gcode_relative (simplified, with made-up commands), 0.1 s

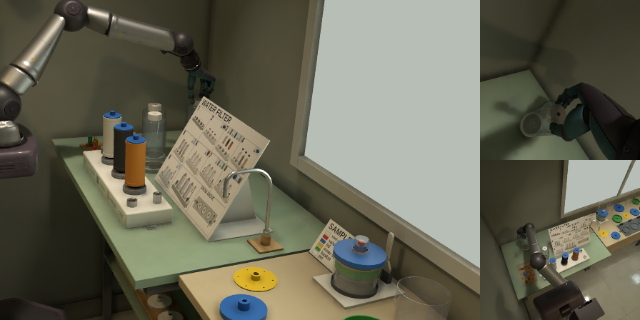R 723 131 190, 0 0 -100, 91 42 0, 34, tips 15 21 124, 23 70 125, 6 70 125, -10 40 62, -21 40 55. Base. Camera -124 -1733 744, 46 82 -35, 89 -46 8

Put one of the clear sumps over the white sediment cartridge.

G91 G1 X0.1 Y-0.3 Z4.8 A0.0 B0.0 C0.3 S19.7
M100 (little) -0.4 -0.5 -1.3
